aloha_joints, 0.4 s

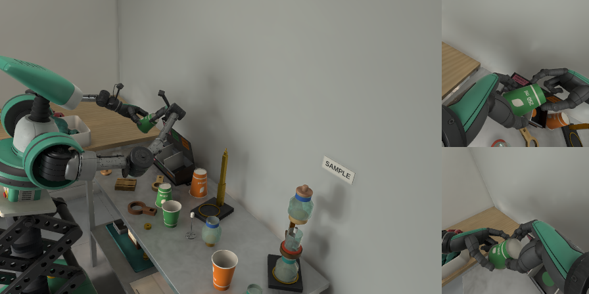R joints 89 8 -53 57 99 -63 16, 616 131 1022, -43 65 -63, 81 59 6, 48, tips 15 14 125, 24 77 126, 7 77 126, -10 41 63, -22 40 57. L joints 76 73 -60 122 57 -45 115, 585 174 988, 36 -79 -50, -84 -51 19, 77, tips 15 -1 124, 24 -93 125, 7 -93 125, -10 -40 67, -21 -39 59. Torso joints 173. Base. Camera -205 -1459 1795, 55 70 -45, 81 -57 10
[1.328, 1.283, -1.039, 2.131, 0.991, -0.793, 2.004, 0.81, 0.015, -0.001, 0.124, 0.024, -0.093, 0.125, 0.007, -0.093, 0.125, -0.010, -0.040, 0.067, -0.021, -0.039, 0.059, 1.545, 0.141, -0.917, 0.995, 1.731, -1.102, 0.277, 0.50, 0.015, 0.014, 0.125, 0.024, 0.077, 0.126, 0.007, 0.077, 0.126, -0.010, 0.041, 0.063, -0.022, 0.040, 0.057, 0.173, 0.000, 0.000, 0.000]

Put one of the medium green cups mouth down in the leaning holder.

[1.340, 1.316, -1.027, 2.133, 1.047, -0.793, 1.947, 0.81, 0.015, -0.001, 0.124, 0.024, -0.093, 0.125, 0.007, -0.094, 0.125, -0.010, -0.040, 0.068, -0.021, -0.039, 0.059, 1.535, 0.170, -0.921, 1.011, 1.715, -1.109, 0.247, 0.34, 0.015, 0.017, 0.124, 0.024, 0.076, 0.126, 0.007, 0.075, 0.126, -0.010, 0.041, 0.063, -0.021, 0.040, 0.057, 0.173, 0.000, 0.000, 0.000]
